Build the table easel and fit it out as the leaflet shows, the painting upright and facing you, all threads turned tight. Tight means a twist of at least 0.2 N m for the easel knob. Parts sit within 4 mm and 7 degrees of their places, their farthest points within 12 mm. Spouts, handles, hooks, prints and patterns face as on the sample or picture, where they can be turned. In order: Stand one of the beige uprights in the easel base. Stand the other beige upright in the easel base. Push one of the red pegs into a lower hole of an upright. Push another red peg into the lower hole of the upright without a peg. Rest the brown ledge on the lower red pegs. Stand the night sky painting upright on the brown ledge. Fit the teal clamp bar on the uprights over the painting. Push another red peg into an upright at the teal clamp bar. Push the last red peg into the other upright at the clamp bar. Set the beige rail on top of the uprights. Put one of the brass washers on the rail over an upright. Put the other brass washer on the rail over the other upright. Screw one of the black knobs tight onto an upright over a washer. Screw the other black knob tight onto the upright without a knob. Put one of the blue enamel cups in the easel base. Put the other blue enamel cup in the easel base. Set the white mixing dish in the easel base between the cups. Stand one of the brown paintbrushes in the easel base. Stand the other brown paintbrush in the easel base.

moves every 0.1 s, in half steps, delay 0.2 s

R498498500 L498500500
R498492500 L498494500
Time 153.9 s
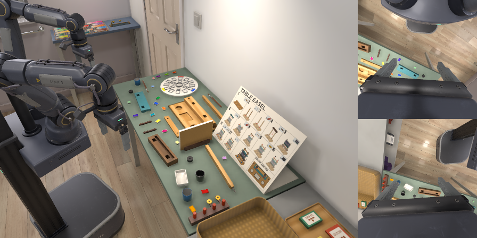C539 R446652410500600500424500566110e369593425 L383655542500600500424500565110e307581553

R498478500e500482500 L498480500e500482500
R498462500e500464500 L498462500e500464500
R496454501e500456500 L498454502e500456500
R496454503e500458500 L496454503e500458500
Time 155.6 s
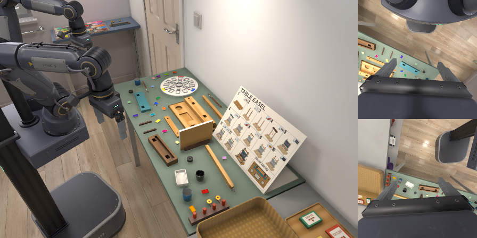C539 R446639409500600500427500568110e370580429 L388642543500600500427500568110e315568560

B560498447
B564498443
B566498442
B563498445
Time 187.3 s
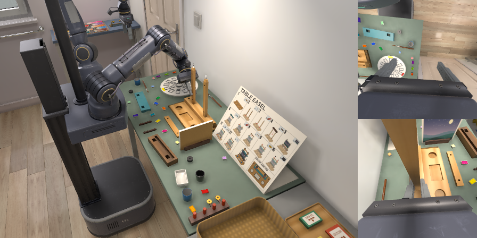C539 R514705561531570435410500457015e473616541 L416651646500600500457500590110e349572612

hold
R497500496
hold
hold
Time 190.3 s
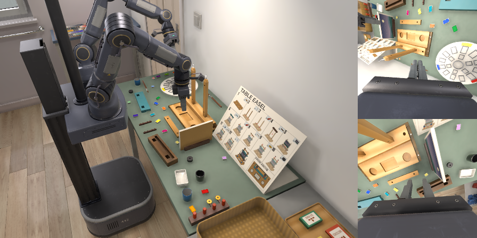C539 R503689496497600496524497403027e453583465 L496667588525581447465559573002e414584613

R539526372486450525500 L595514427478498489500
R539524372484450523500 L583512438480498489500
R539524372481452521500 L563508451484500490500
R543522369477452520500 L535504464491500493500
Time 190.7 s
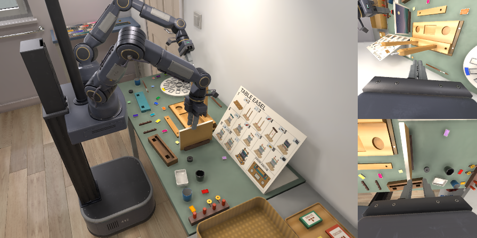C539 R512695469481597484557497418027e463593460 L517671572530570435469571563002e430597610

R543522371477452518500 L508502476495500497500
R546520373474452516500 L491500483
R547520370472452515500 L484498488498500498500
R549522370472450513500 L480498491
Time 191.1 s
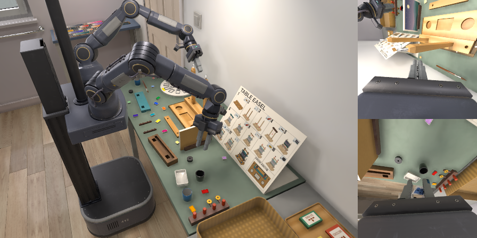C539 R521700444476591465579497439027e469602457 L524672565532565431472576559002e433601609

R548520376473452511500 L479498493
R545516391475456508500 L483498495
R540512410479462508500 L485498494
R528508439485472505500
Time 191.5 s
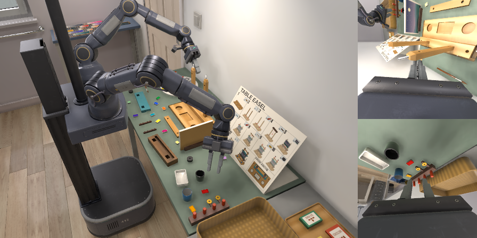C539 R531705417483579441595498470027e476613455 L521672562533564431472577558002e431599610

R517502467492484501500 L494496499
R510500486496492499500
R505498493498496498500
R502498498
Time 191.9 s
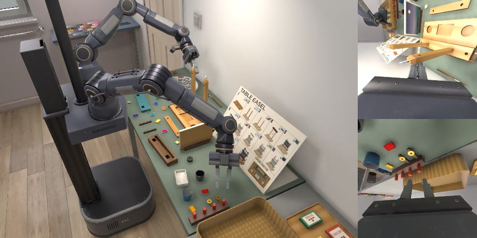C539 R537707402492572431599501490027e478620453 L519672561533564431472577558002e430598610

R500498498498498500500
R498498500
hold
hold
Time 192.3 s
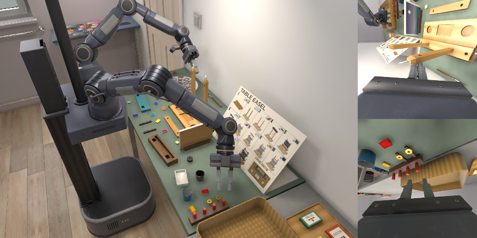C539 R538707401494571429600500492027e478620453 L519672561533564431472577558002e430598610

hold
hold
R497496505 L495498505
hold
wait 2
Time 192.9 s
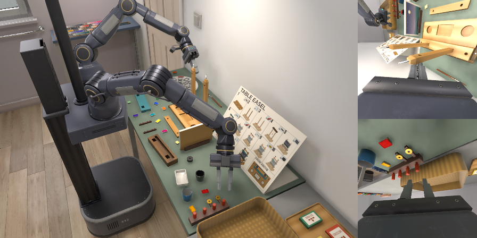C539 R538707401494571429600500492027e478620453 L519672562533564431472576558002e430598610

R498510498
R497522496
R497538492
R496546490
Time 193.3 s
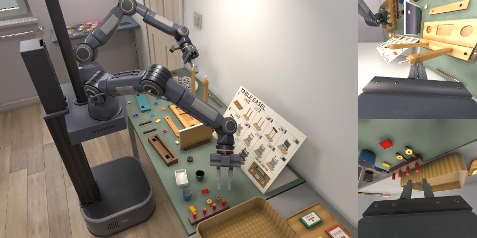C539 R538708401494571429600500492027e478621453 L519672562533564431472577558002e430598610

R496544488
R498538490
R497526492
R497518496
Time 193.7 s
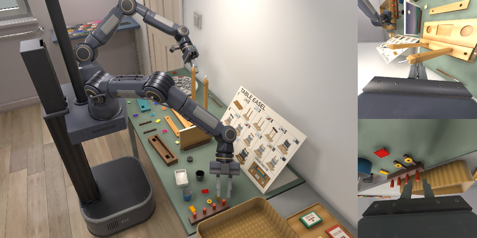C539 R538717399494571429600500492027e480627452 L519672562533564431472577558002e430598610

R498506498
hold
hold
R498498500502500498473
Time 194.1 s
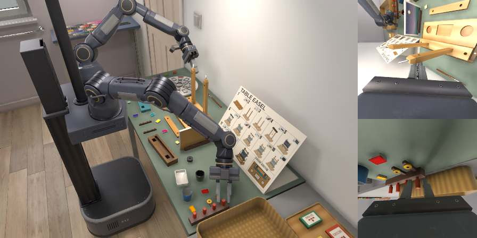C539 R538722398494571429600500492027e481631452 L519672562533564431472577558002e430598610

hold
R496496501500500500500
hold
hold
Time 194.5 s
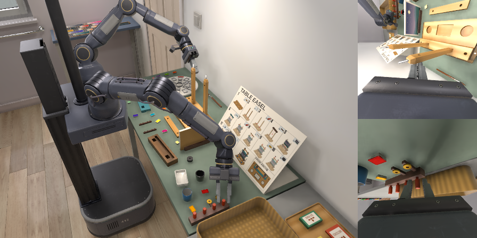C539 R538722398495571430600500492014e481631452 L519672562533564431472577558002e430598610

hold
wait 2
R498482500
R496462503
R496444511502500498500
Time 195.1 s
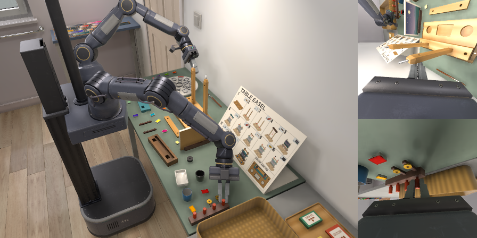C539 R538722398494571430600500492012e481631452 L519672562533564431472577558002e430598610

R492440524503502495500
R484440551510504488500
R475448581515504481500
R469448607518506477500
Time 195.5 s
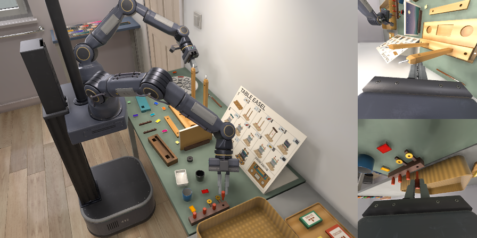C539 R537711401496572431600498491012e478622452 L519672562533564431472577558002e430598610

R465448619522508474500
R464446624524508474500
R464446624524508474500
R466448621524508474500
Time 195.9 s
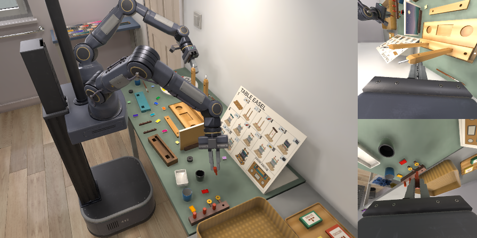C539 R531700423507581442597482486012e468603455 L519672562532564431472577558002e430598610

R464446626524508474500
R465448628524508474500
R465454628524508472500
R465468628524508472500
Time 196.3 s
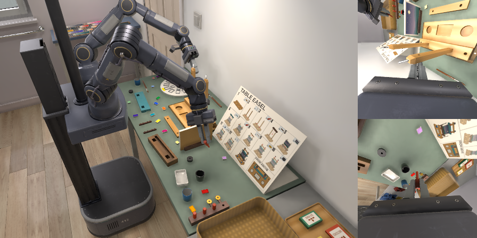C539 R523689450521587456591466476012e455587460 L519672562532564431472577558002e430598610

R465482632523508470500
R465500632523508470500e490488514
R464514634523508468500e514502512
R465532628521508468500
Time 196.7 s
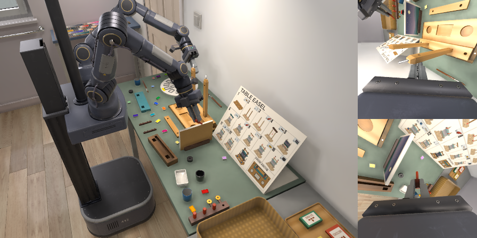C539 R516683477538587469581453464012e445579466 L519672562532564431472577558002e430598610

R466544625519508468500
R468550623519508468500
R467552621519508468500
R467552617519508468500e626588584
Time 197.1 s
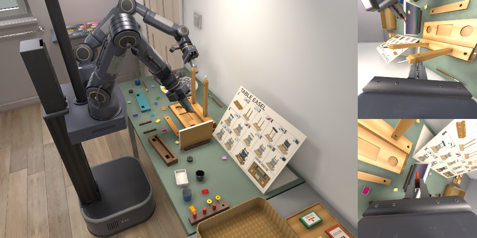C539 R508691504555580479566442453012e453581470 L519672562533564431472577558002e430598610

R467550617519508468500e616604610
R467550617519508468500e598614636
R466550615517508471500
R470546602516508473500
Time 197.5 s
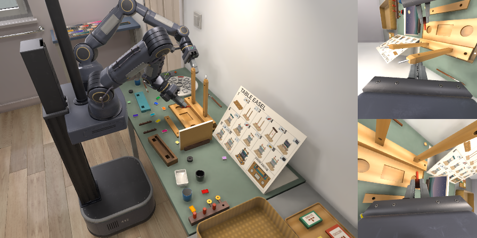C539 R501703532573567486547436440012e483605496 L519672562533564431472576558002e430598610

R476540589514506475500
R499526565510504484500
R519512543505502493500
R527504526
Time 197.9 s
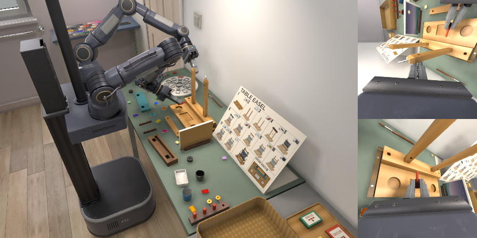C539 R497712551583555489534435432012e487623521 L518672562533564431472577558002e430598610

R523502514
R515500508
R509498503
hold
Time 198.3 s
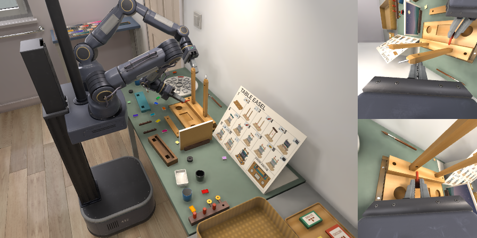C539 R502713555583554489533435431012e487624522 L518672562533564431472577558002e430598610

R500498500
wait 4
R500500498
hold
hold
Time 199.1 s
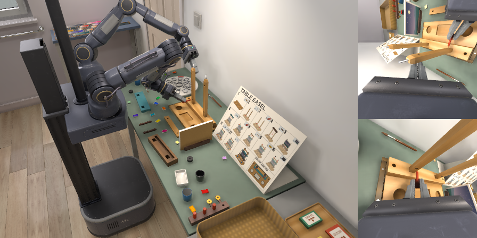C539 R503713556583554489533435431012e487623521 L518672562533564431472577558002e430598610

R498498498
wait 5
R500498502502500498500
R503498504502498498500
R505498505
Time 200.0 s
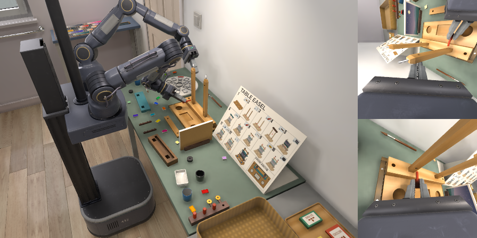C539 R503713555583554489533435431012e487623521 L518672562533564431472577558002e430598610

R507498505
R509498505
R509498505
R509498505
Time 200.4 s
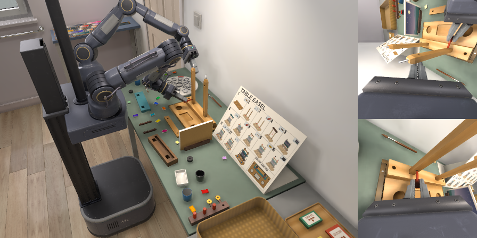C539 R505713557584554490533436431012e487623521 L518672562533564431472577558002e430598610

R509498505
R509498505
R509498505
R509498505
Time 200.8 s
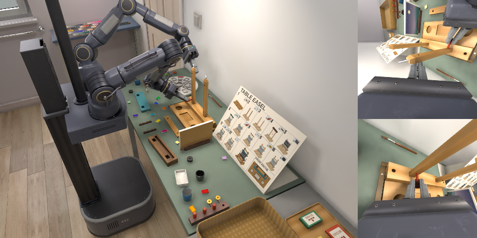C539 R506713558584554490533436431012e487623521 L518672562533564431472577558002e430598610

R509498505
R509500505
R511500504
R507498503
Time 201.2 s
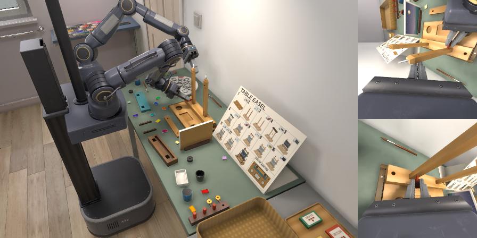C539 R508712559584554490533436431012e487623520 L519672562533564431472577558002e430598610

hold
R500498502
hold
hold
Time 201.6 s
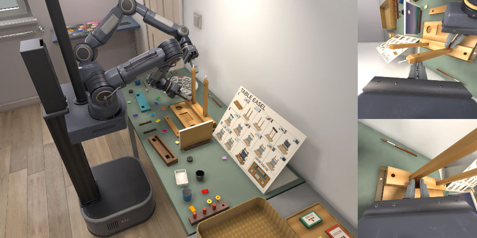C539 R510712559584554490533436431012e488623520 L519672562533564431472577558002e430598610

R502498502
R507498503
R509498505
R507500503
